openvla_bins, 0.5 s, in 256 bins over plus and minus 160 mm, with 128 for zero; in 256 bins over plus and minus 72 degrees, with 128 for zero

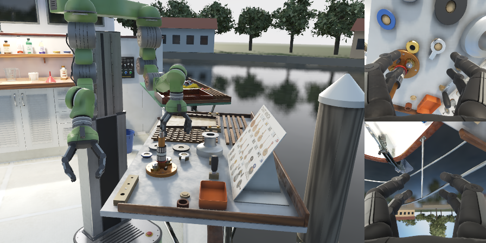R -290 160 852, 18 92 -34, 95 -7 32, 54, tips 18 -35 146, 18 35 147, -18 35 147, -18 -35 147. L -30 44 1298, -2 96 27, 95 -7 32, 90, tips 18 53 147, 18 -53 147, -18 -53 147, -18 53 147. Base. Camera 549, 2 -96 -28

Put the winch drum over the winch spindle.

128 128 128 128 128 128 110 128 128 128 128 128 128 128 128 128 128 128 128 211 117 174 129 129 128 183 128 128 128 128 128 128 128 128 128 128 128 128 128 128 128
